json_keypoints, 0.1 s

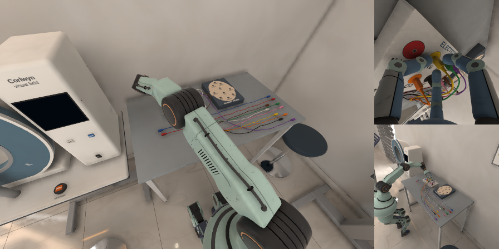R 669 29 62, 17 -62 -77, 20 -74 64, 23, tips 0 -17 146, 18 10 147, -18 11 147. Base. Head -22 52. Camera 45 182 629, 57 -23 -79, -37 -93 0
{"arm": {"points": [648.6, 103.8, 154.0, 664.5, 45.2, 48.3, 672.9, 13.4, 75.9], "thumb": [0.0, -16.8, 145.5], "index": [17.8, 10.1, 146.5], "middle": [-18.3, 10.6, 147.0]}, "base": [0.0, 0.0, 0.000], "head": [-0.382, 0.908]}

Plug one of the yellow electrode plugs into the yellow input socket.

{"arm": {"points": [648.1, 105.0, 158.0, 663.7, 47.3, 51.6, 672.6, 13.9, 80.6], "thumb": [0.0, -21.6, 147.0], "index": [17.6, 9.8, 146.6], "middle": [-17.8, 10.5, 147.0]}, "base": [0.0, -0.2, 0.000]}
